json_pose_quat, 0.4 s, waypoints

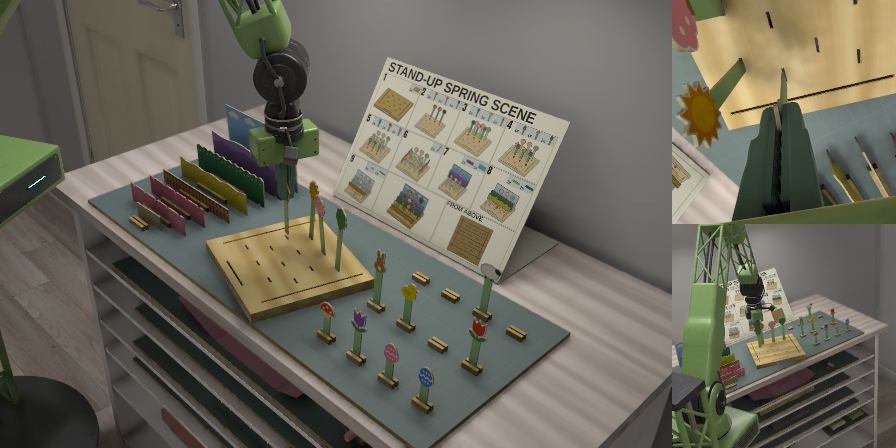R 688 182 108, 0 0 -100, -71 -70 0, 2. Base. Camera 1149 -917 806, -27 80 -53, 95 32 1
{"arm": {"position": [0.688, 0.182, 0.108], "rotation": [0.001, 0.923, -0.385, 0.002], "gripper": 0.002}, "base": [0.000, 0.000, 0.000]}

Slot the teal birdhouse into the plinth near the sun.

{"arm": {"position": [0.688, 0.181, 0.105], "gripper": 0.000}}
